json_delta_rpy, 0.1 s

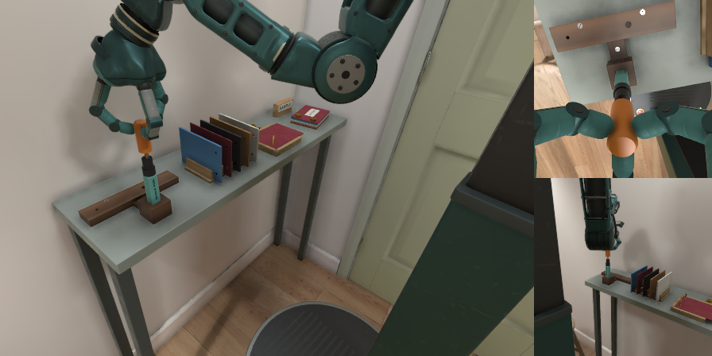R 364 288 179, 0 -1 -100, -54 -84 1, 18, tips 0 -18 135, 15 9 135, -15 8 135. Base. Camera -99 470 412, 56 -61 -55, -70 -71 8

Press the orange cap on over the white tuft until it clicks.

{"arm": {"position": {"x": 0.4, "y": 0.3, "z": -3.3}, "grip": 0.02, "index": {"index_x": 0.6, "index_y": -1.0, "index_z": 0.7}, "middle": {"middle_x": -0.7, "middle_y": -1.0, "middle_z": -0.2}}}
